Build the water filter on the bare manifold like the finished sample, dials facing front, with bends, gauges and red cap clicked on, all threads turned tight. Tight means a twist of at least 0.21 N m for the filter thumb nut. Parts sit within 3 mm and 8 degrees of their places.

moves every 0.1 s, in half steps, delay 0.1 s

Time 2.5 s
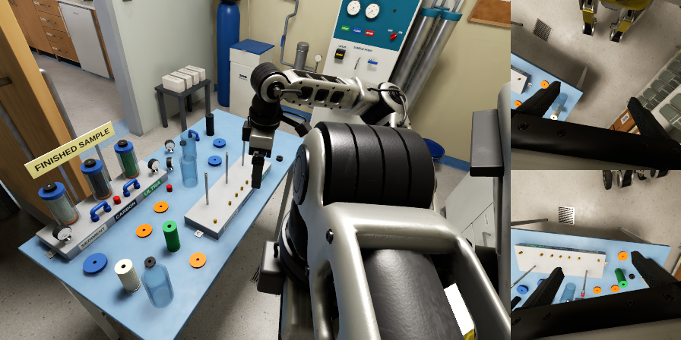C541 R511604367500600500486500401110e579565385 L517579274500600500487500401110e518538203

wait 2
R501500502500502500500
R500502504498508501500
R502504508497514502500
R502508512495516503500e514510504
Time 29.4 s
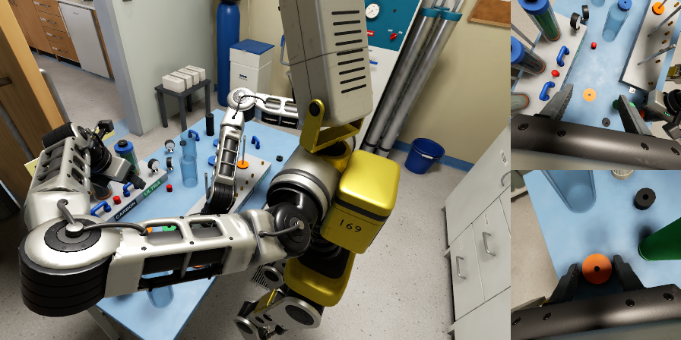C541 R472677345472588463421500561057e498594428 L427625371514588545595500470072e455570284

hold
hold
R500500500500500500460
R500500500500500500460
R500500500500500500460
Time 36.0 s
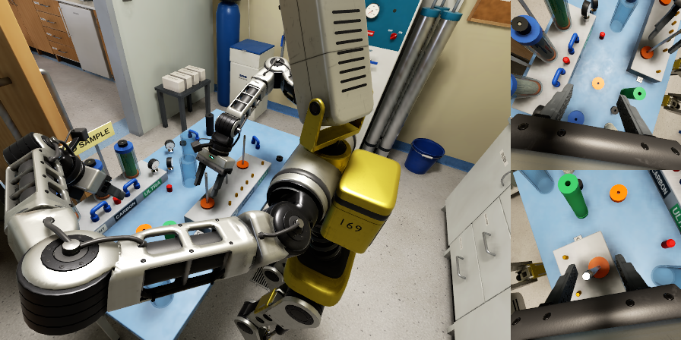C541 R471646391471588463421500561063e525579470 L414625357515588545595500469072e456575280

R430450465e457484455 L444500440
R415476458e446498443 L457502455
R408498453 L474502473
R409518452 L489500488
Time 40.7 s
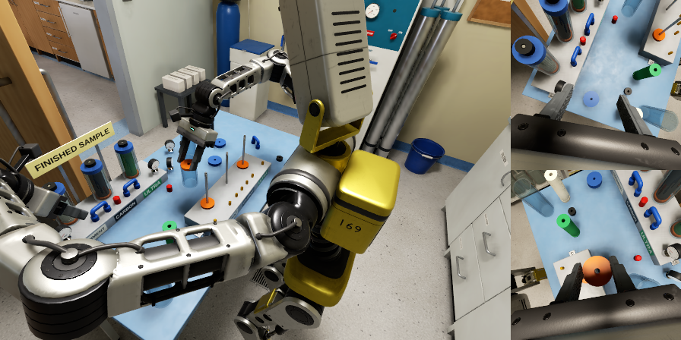C541 R463628399471588463421499561043e529576472 L403625345515588545595500469072e455577280

R578474566
R579482568
R574496564
R565514555e584518531
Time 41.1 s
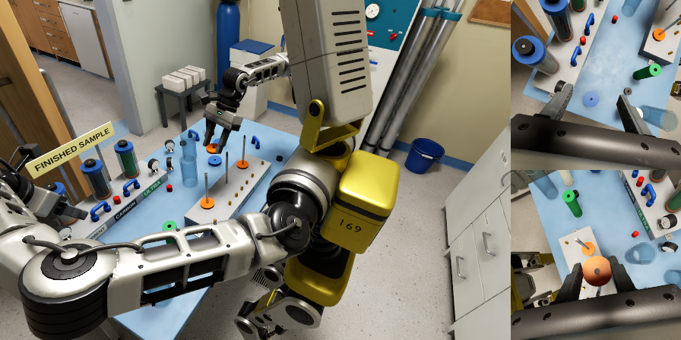C541 R480624413471588463421499561043e549578482 L403625345515588545595500469072e455577280

R545526539
R522532520
R506526506
R500514500
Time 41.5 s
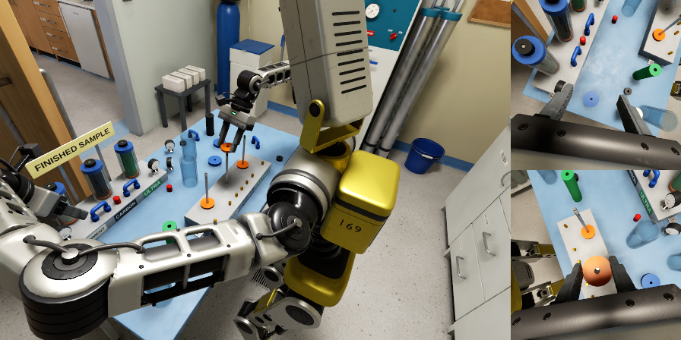C541 R487630418471588463420500561043e558581485 L403625345515588545595500469072e455577280

hold
R500500500
hold
R497500499502500499500
R496500497505500497500
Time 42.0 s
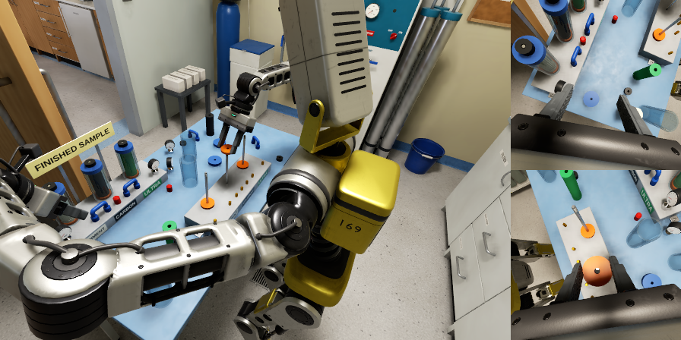C541 R486630418472589463420500561043e557581485 L403625345515588545595500469072e455577280

R497502495505500497500
R498506497
R500508500
R500510500
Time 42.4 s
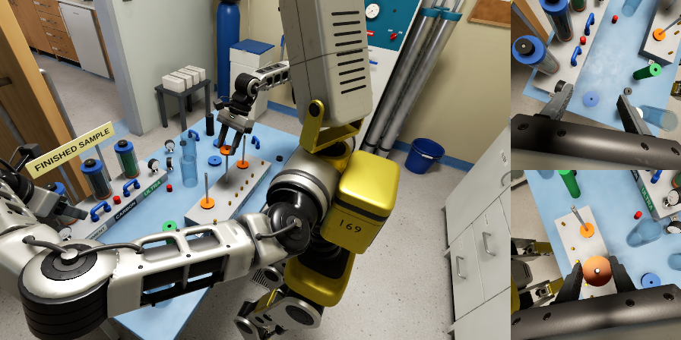C541 R486631417473590465420500561043e555581484 L403625345515588545595500469072e455577280

R500510500
R500508500
R500506500
hold
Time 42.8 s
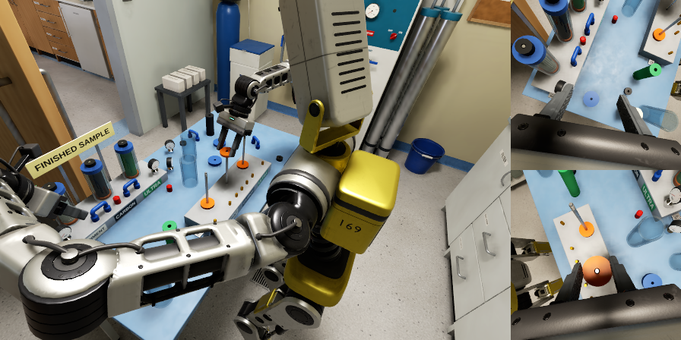C541 R486633417473590465420500561043e555581485 L403625345515588545595500469072e455577280

hold
hold
R500516500
R500534500
R500550500
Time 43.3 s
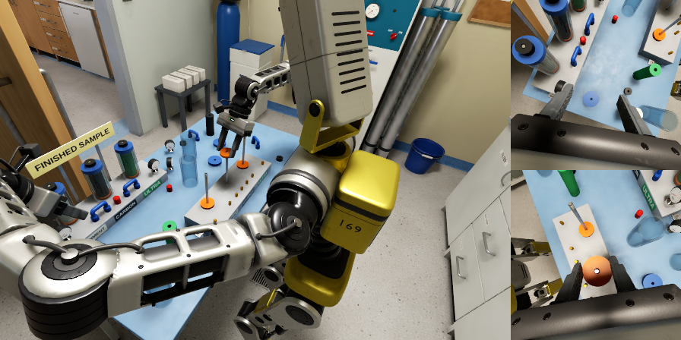C541 R486636417473590465420500561043e554583485 L403625345515588545595500469072e455577280

R500562500
R500568500e492524502
R500568500e491518500
R501568502
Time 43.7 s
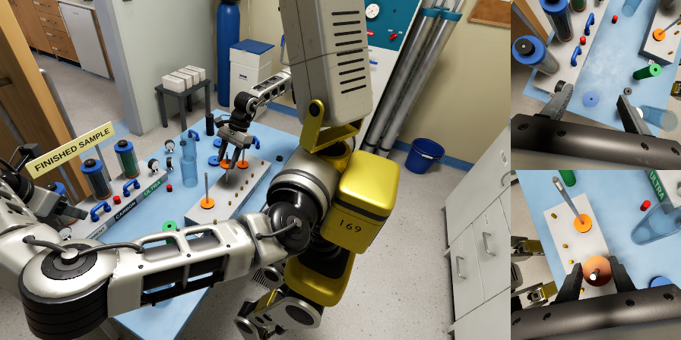C541 R486649417473590465420500560043e552588485 L403625345515588545595500469072e455577280

R501568502
R500562500
R500554500
R500536500
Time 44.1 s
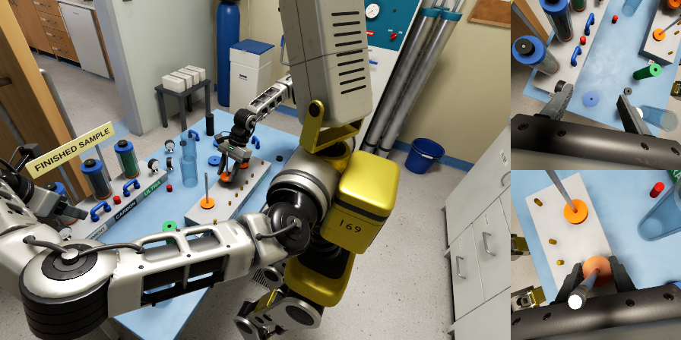C541 R486664417473590465420500560043e550595485 L403625345515588545595500469072e455577280

R500518500
hold
R500502500
hold
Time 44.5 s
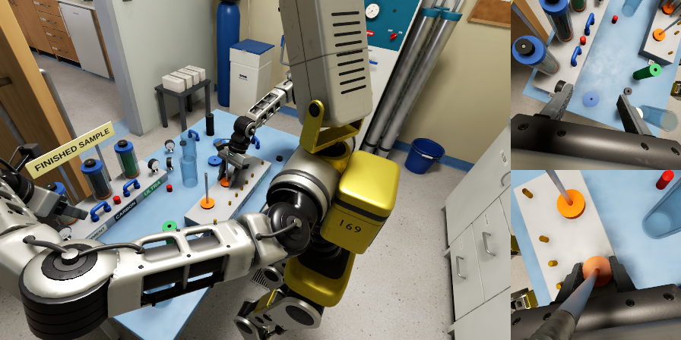C541 R486667417473590465420500561043e550596485 L403625345515588545595500469072e455577280

hold
R501500502499500498514
hold
R500500500
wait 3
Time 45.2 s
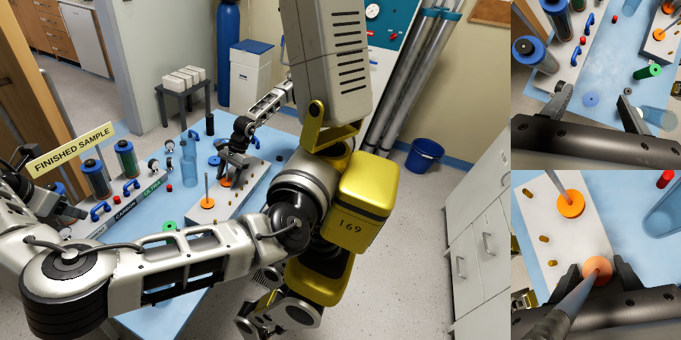C541 R486667417473590465420500561057e550596485 L403625345515588545595500469072e455577280

R500482500
R500460500502496499479
R501430502505492497500
R503408501507488496500e500448496
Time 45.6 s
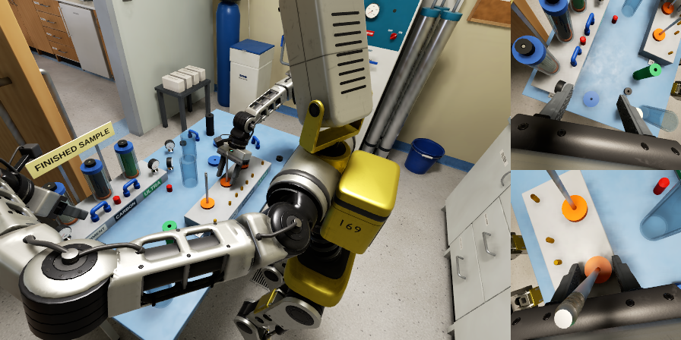C541 R486659418475591465419500558036e551592485 L403625345515588545595500469072e455577280

R502394499509484495500
R502390499509482495500
R501390502509484495500
R501392502509484495500
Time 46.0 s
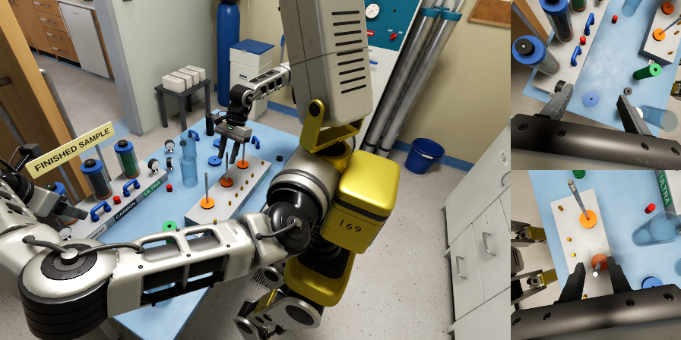C541 R487635418483593469412500548036e550580483 L403625345515588545595500469072e455577280

R497394504509484495500e488448482
R488400507509484495500e483448477
R463414516507486496500
R438434525507486496500
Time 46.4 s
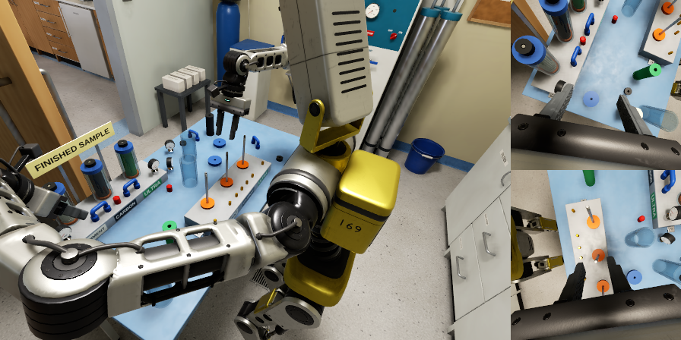C541 R483613420489596473407500537036e546570478 L403625345515588545595500469072e455577280

R416460533510484497500
R402482538510484497500
R399502540510484497500
R398518543511484499500
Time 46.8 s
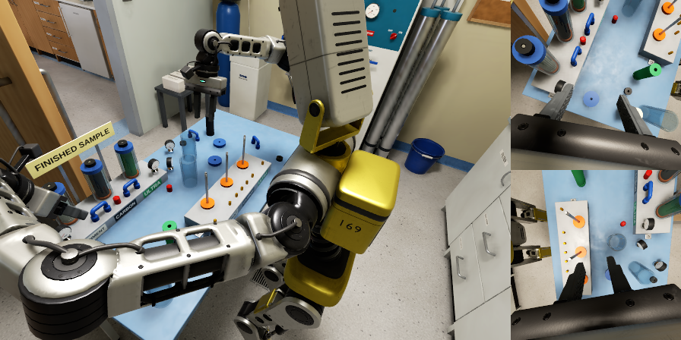C541 R463607428495598478403501525036e530568469 L403625345514588545595500469072e455577280

R400532542512486500500e428512444 L500500500500502500500
R403544540512486500500e429518439
R409556539510486501500 L500500500500500500500
R416566538510486501500
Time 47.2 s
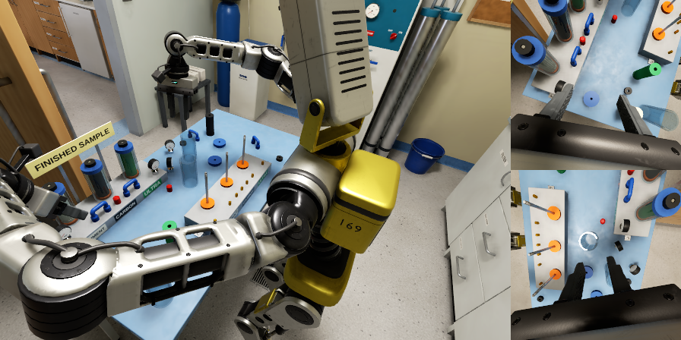C541 R443616436499599485401501514036e514573456 L403625345515588545595500469072e455577280

R431574532512486500500
R443582525512486500500
R461592520510486501500
R480606513511484503500
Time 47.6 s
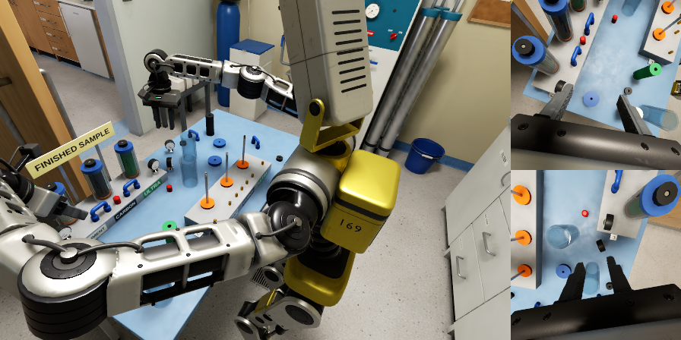C541 R431633441501600491400501503036e502584441 L403625345515588545595500469072e455577280

R491612509513484502500
R497610506512486500500
R498590501507488501500
R499562503505492502500
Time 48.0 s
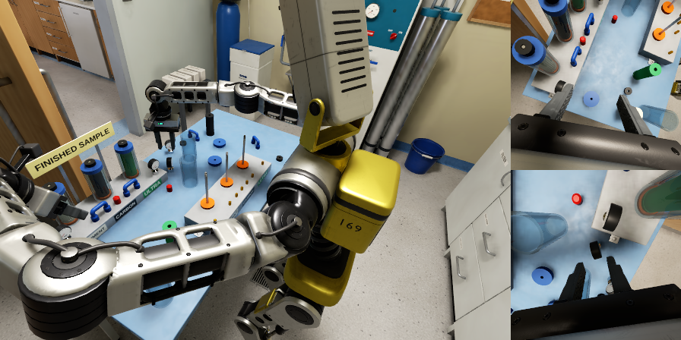C541 R430656443501600498400501492036e501595441 L403625345515588545595500469072e455577280

R499534503
hold
R500502500
hold
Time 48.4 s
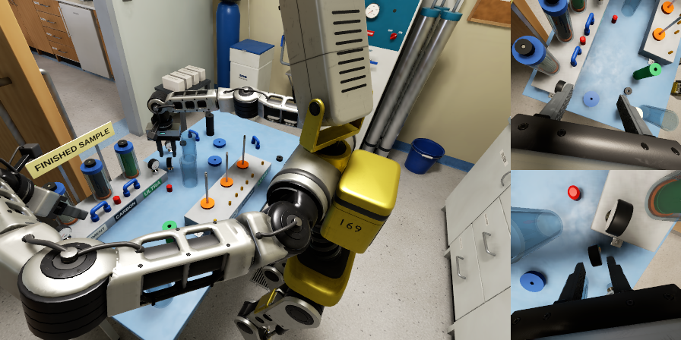C541 R430660443500600500400500490036e501597441 L403625345515588545595500469072e455577280

hold
R500508500500496500500
R501522497500494500500
R501534497500496500500
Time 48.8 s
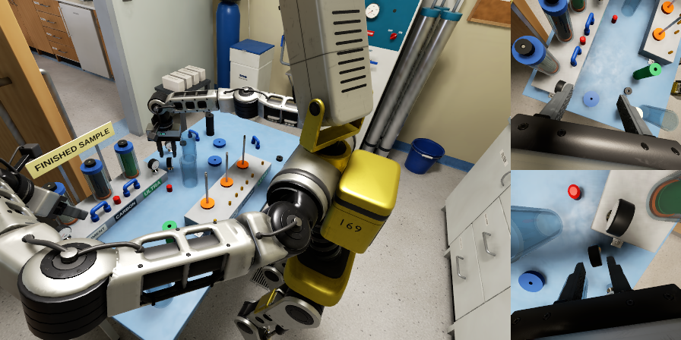C541 R430662443500600500401500488036e501598441 L403625345515588545595500469072e455577280

R501542497500498500493
R500540500
R500530500
R500516500
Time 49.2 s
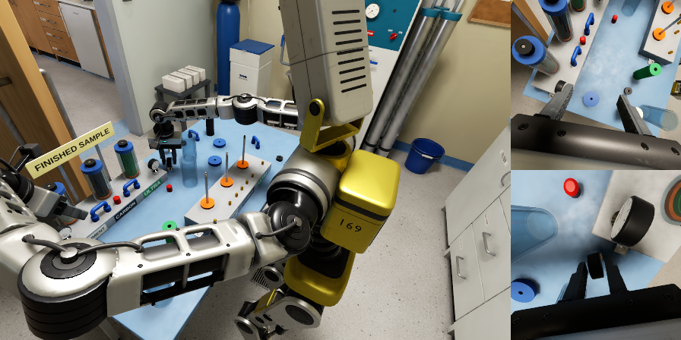C541 R430670443500600500401500487029e501603438 L403625345515588545595500469072e455577280

R500506500
hold
hold
R500500500500500500471
hold
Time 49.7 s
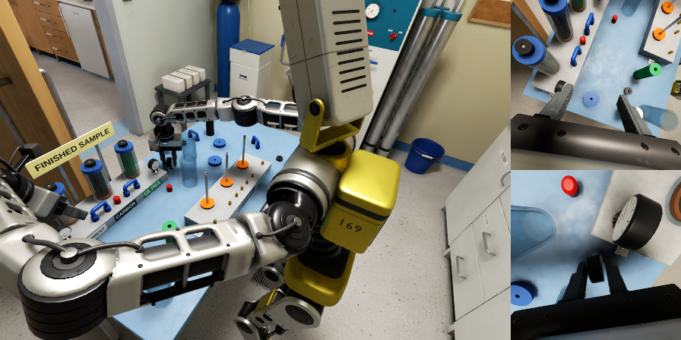C541 R430671443500600500401500487029e501604438 L403625345515588545595500469072e455577280

hold
hold
hold
R500490500
R500474500
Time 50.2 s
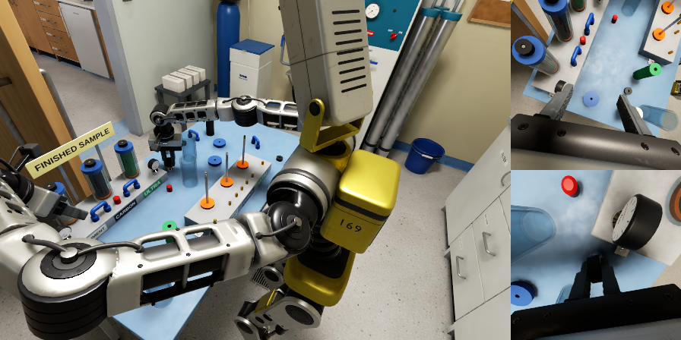C541 R430670443500600500401500487017e501603439 L403625345515588545595500469072e455577280

R500446500500504500500
R499416498500510500500
R505402493500512500500
R514400483500512500500
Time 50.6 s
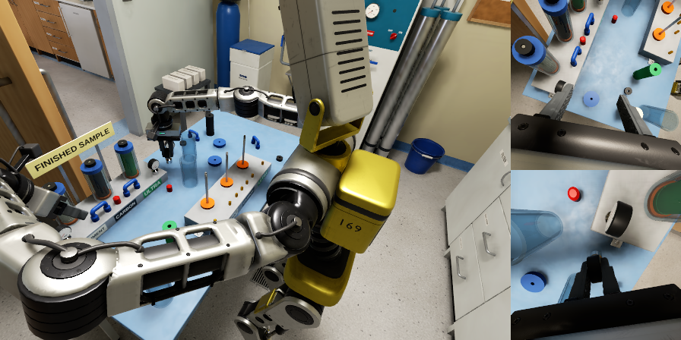C541 R430654442500600500400500493017e502594443 L403625345515588545595500469072e455577280

R525408468499512498500
R539418451499514498500
R548430439500514500500e529438532
R555438430500512500500
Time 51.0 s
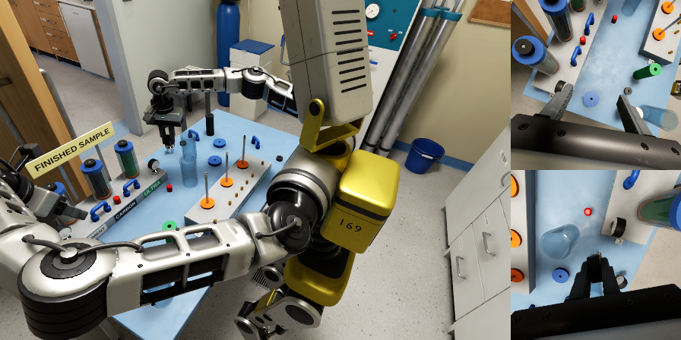C541 R438636432500600500400500503017e508580450 L403625345515588545595500469072e455577280

R559448426499512498500
R560454423497514499500
R560462423497514499500
R563468419499512498500
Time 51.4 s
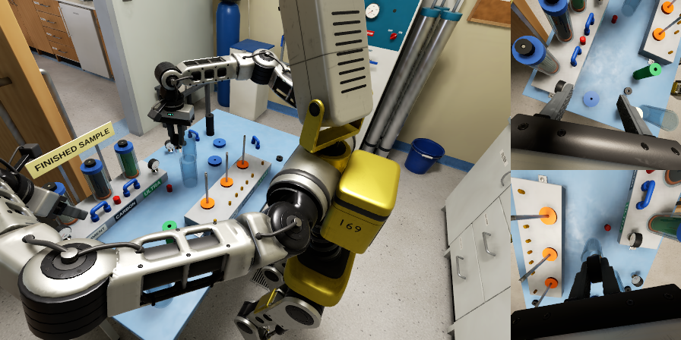C541 R451625415500600500401500513017e513571453 L403625345515588545595500469072e455577280

R563472417499512498500
R563476417500514500500
R563484417500514500500
R565492416499514498500e501468472
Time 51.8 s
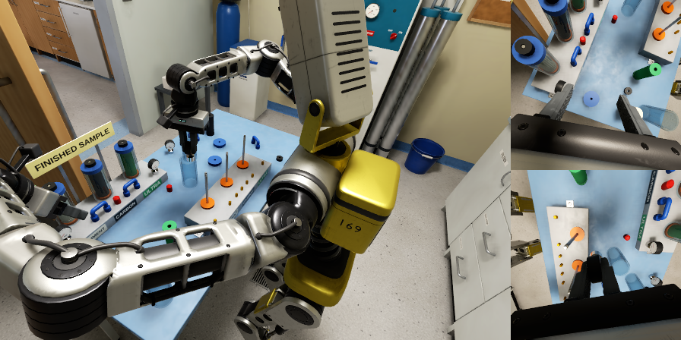C541 R465620397500600500403499523017e514564450 L403625345515588545595500469072e455577280

R565502416499514498500
R564514418500514500500
R556532428498512501500
R544552443497512499500
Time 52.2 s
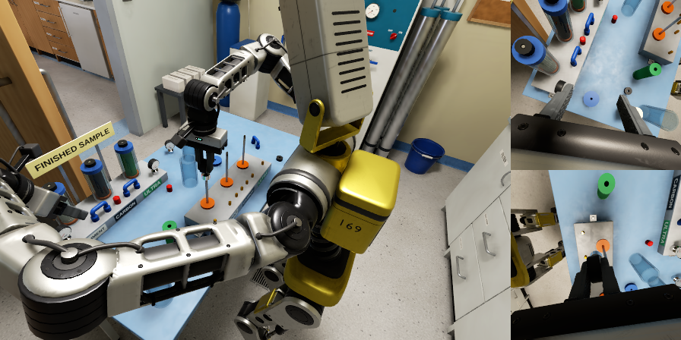C541 R478623379499600500405499532017e512560442 L403625345515588545595500469072e455577280

R528572464499512498500
R514590483500512500500
R504600495500512500500
R500600500498512501500
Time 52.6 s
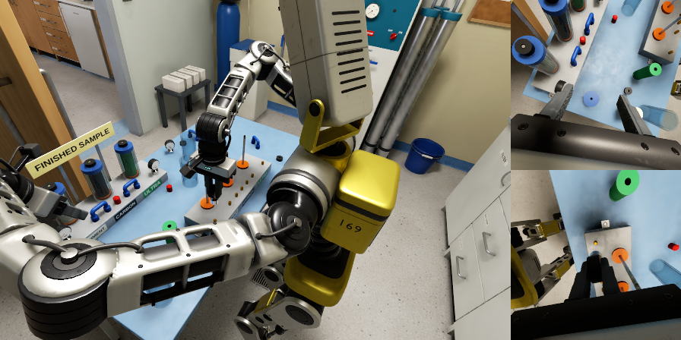C541 R482642374500600500409500541017e507566439 L403625345515588545595500469072e455577280

R500582500498510501500
R498556501500506500500e488522491
R498530501e493510492
R500512500e498502497
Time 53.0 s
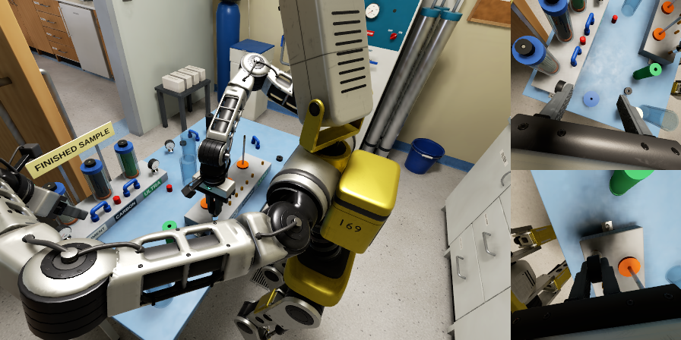C541 R482656374500600500411500546017e504572437 L403625345515588545595500469072e455577280

hold
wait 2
R500502500
R500506500
R500508500
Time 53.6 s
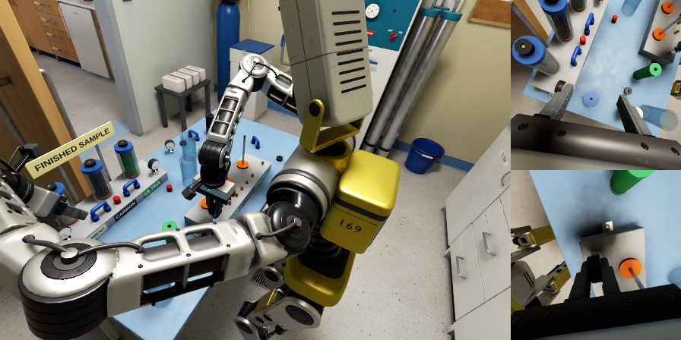C541 R482657374500600500411500546017e504572436 L403625345515588545595500469072e455577280

R500508500
R500508500
R500508500
R500506500
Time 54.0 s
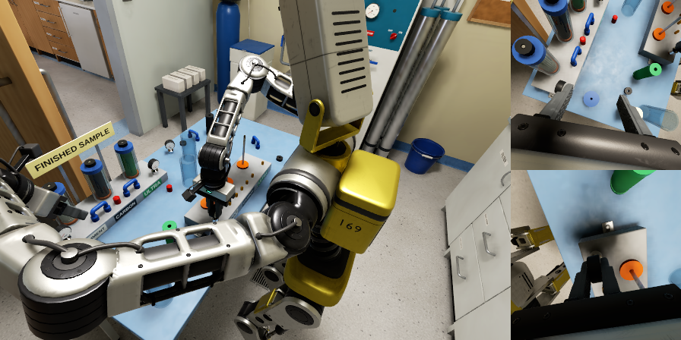C541 R482658374500600500411500546017e503573436 L403625345515588545595500469072e455577280

hold
hold
R500500500
R500506500
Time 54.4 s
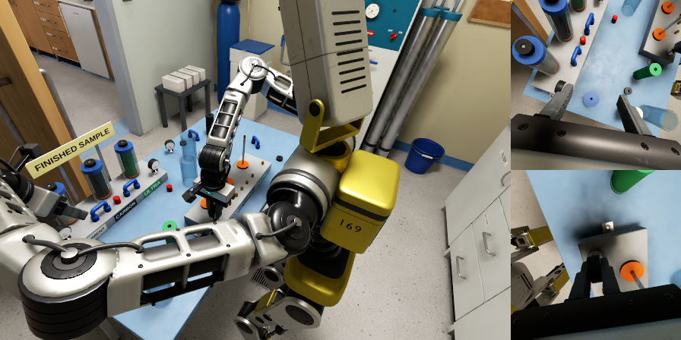C541 R482659374500600500411500546017e503573436 L403625345515588545595500469072e455577280

R500512500
R500516500
R500516500
R500520500
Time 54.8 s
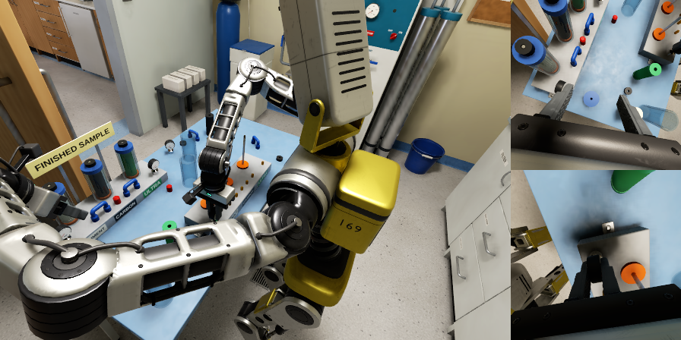C541 R482661374500600500411500546017e503574436 L403625345515588545595500469072e455577280

R500526500
R500528500
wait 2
R500518500
R500508500
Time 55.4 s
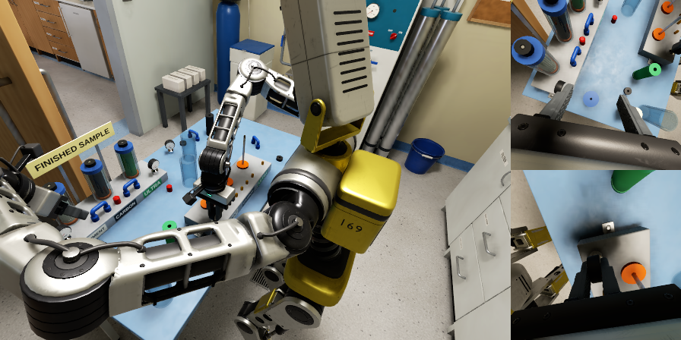C541 R482661374500600500411500546017e503575436 L403625345514588545595500469072e455577280

R500502500
R500498500
R500494500
R500492500
hold
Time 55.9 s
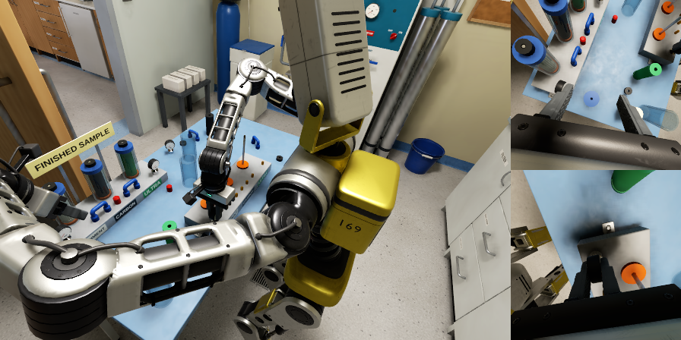C541 R482661374500600500411500546017e503574436 L403625345515588545595500469072e455577280

hold
R500500500
hold
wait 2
R500500500500500500512
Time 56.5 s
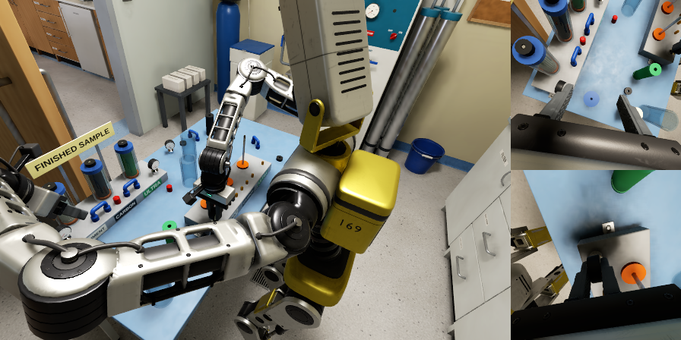C541 R482661374500600500411500546017e503574436 L403625345515588545595500469072e455577280

hold
hold
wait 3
R500480500
R500454500
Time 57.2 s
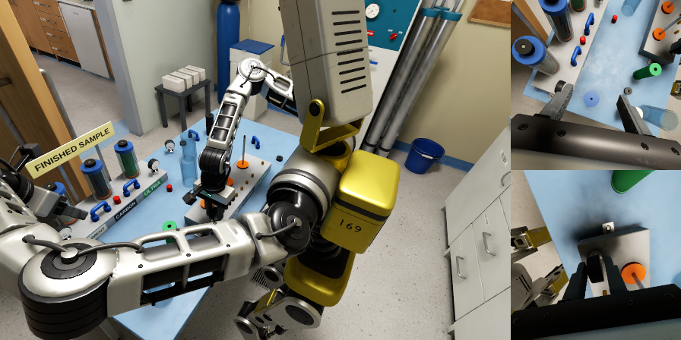C541 R482661374500600500411500546029e503574436 L403625345515588545595500469072e455577280

R500428500498496501500
R500412504498490501503
R505412522498486501500
R512424542497484502500
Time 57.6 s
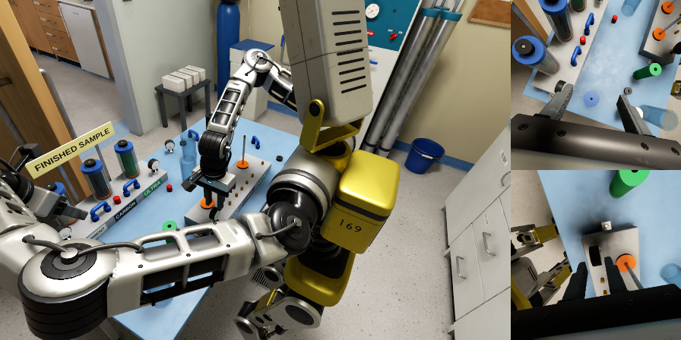C541 R482644375499600499409500541032e508566441 L403625345515588545595500469072e455577280

R516438566496484500500
R521452587496482500500
R524464597496482500500
R525474598496482500500e577506585
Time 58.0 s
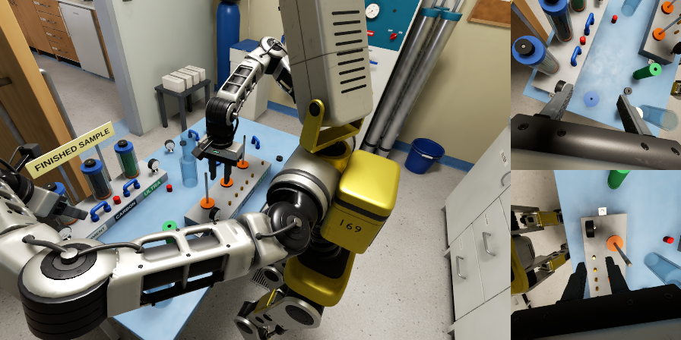C541 R486631391498600495404500529032e522564460 L403625345515588545595500469072e455577280

R526482600496482500500
R527486602497482499500
R525490603497482499500
R525494603496482500500
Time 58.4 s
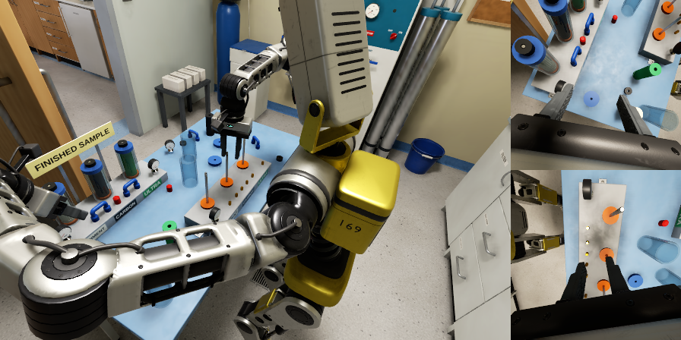C541 R493627413499600491401500515032e541569476 L403625345515588545595500469072e455577280

R528498604496482500500e590532546
R528500604497480499500e587530536
R525502603497480499500e580534529
R525506603497482499500e576534522
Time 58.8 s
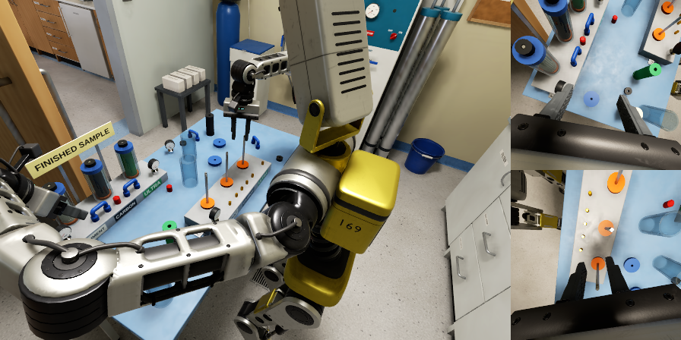C541 R499626436500599488400500501032e560577484 L403625345515588545595500469072e455577280

R526510604497482499500e570530514
R527512602497482499500
R527516602496480500500
R525520603496480500500
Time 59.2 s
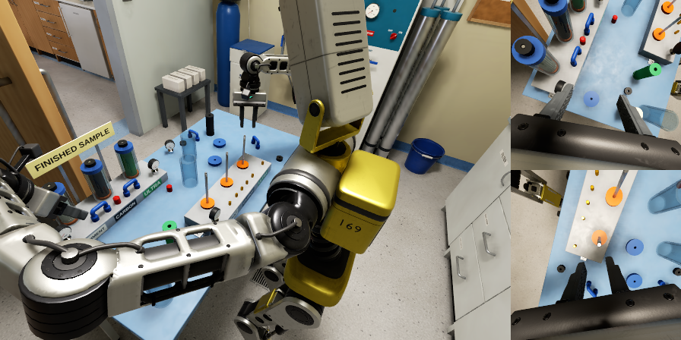C541 R505629458502599484401500487032e575584487 L403625345515588545595500469072e455577280

R524524601496482497500
R525530598496482497500
R525540594497480499500
R525548589497480499500
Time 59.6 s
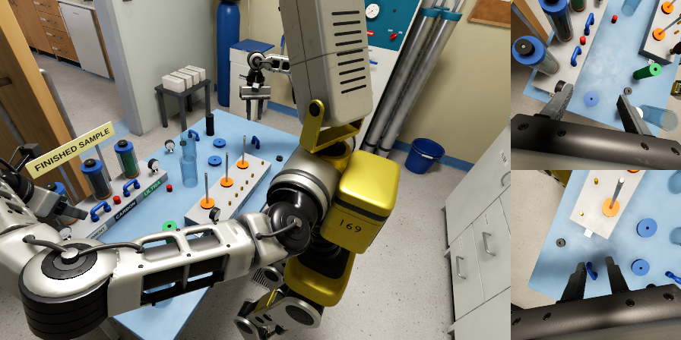C541 R511635481505598481404500474032e580589487 L403625345515588545595500469072e455577280

R519562572497482499500
R513574552497484499500e494510501
R507586528499482498500e488510502
R502590508499484498500
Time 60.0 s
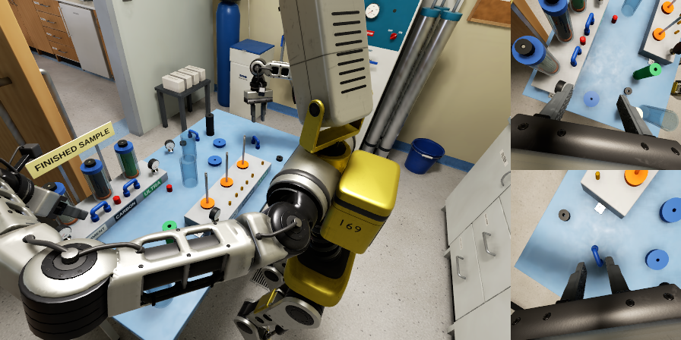C541 R515649495509597479408500461032e579592487 L403625345515588545595500469072e455577280

R500574500499488498500
R500548500500492500500
R500522500
hold
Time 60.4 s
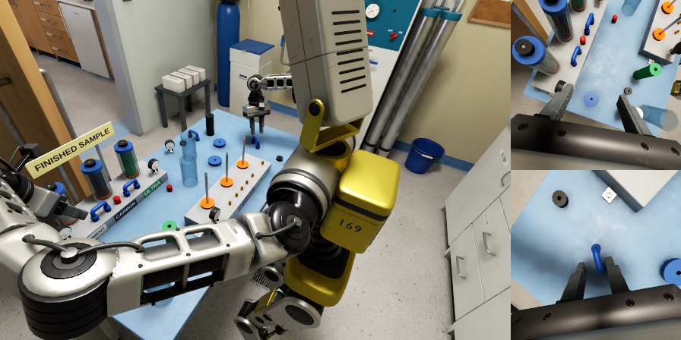C541 R515663495511597479412500453032e577594487 L403625345515588545595500469072e455577280

hold
R499510498
R498520497498498501500
R496528497
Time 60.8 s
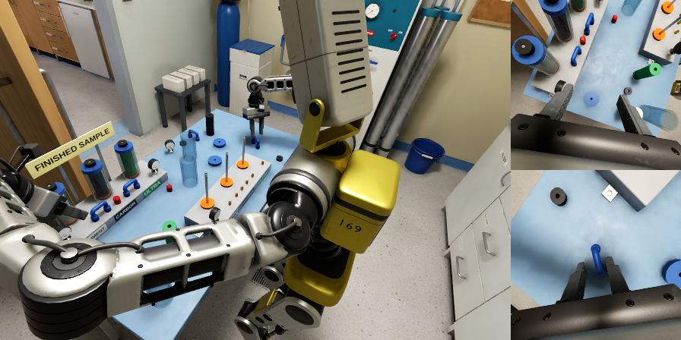C541 R515665495511597479412500453032e577595487 L403625345515588545595500469072e455577280

R497530499500500500492
R500526500
R500518500
hold
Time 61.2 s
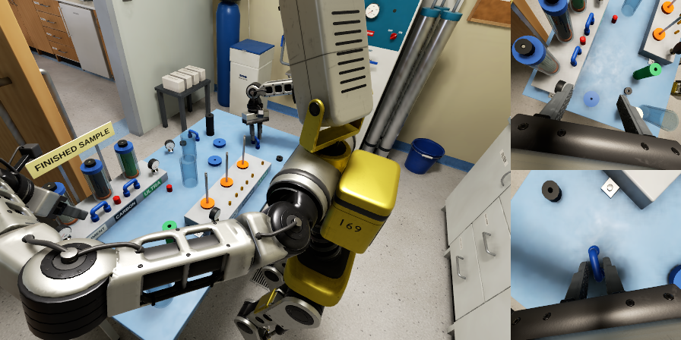C541 R515671495511597479412500453024e575597488 L403625345515588545595500469072e455577280

R500502500
hold
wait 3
R500500500500500500476
hold
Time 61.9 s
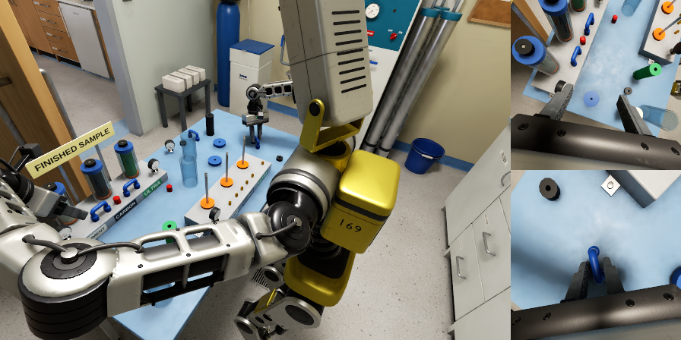C541 R515672495511597479412500453024e575597488 L403625345515588545595500469072e455577280

hold
hold
R500490500
R500474500500502500500
